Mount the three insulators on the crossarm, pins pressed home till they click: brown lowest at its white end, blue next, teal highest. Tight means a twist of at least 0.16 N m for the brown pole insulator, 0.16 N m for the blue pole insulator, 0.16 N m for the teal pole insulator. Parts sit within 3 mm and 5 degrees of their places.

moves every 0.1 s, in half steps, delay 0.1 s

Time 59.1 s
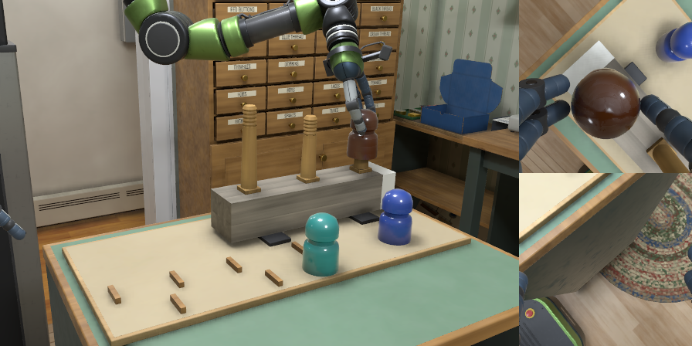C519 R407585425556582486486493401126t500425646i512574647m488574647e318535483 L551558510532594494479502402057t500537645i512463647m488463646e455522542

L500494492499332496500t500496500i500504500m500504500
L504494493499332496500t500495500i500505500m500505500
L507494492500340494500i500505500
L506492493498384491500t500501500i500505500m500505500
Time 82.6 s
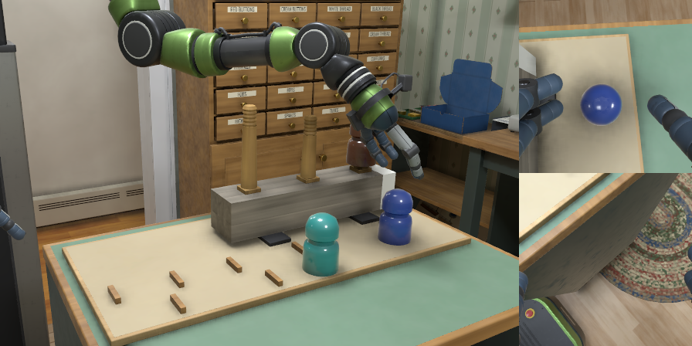C519 R407585425556582486486493401126t500425646i512574647m488574647e318535483 L561567474551584518533500406070t500544646i512457647m488457647e450521523

L496542499t500494500i500505500m500505500
L498558499t500497500i500502500m500503500
L498560499t500491498i500507499m500507499
L498556501t500501500i500499500m500499500
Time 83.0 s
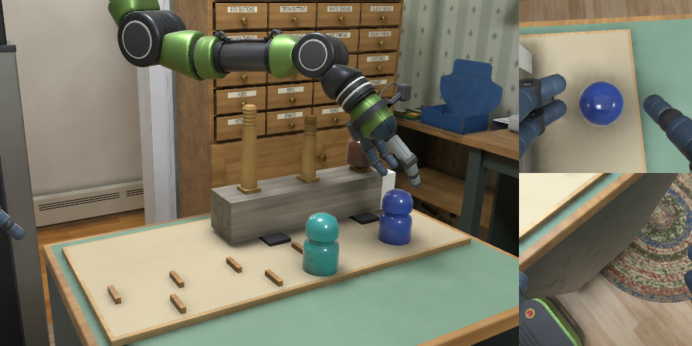C519 R407585425556582486486493401126t500425646i512574647m488574647e318535483 L561572474551584518533500406063t500540646i512461647m488461647e451521523

L498550501t500497500i500504500m500504500
L498548501t500495500i500510500m500510500
L498544501t500495500i500504500m500504500
L496532501t500492499i500505499m500505499
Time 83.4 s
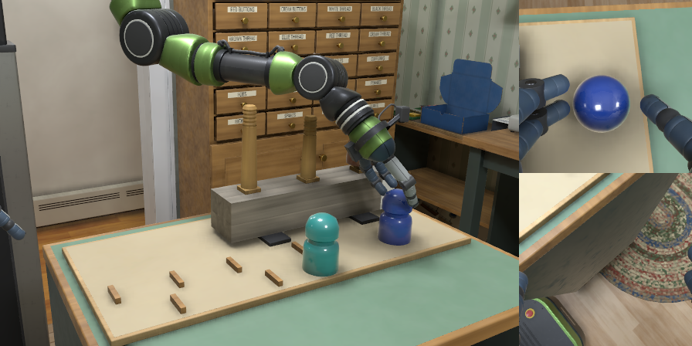C519 R407585425556582486486493401126t500425646i512574647m488574647e318535483 L561581474551584518533500406055t500537645i512465646m488465647e452520522

L496518501t500485497i500509498m500510498
Lt500477493i500517496m500518496
Lt500478493i500518496m500519496
Lt500476492i500521495m500522495
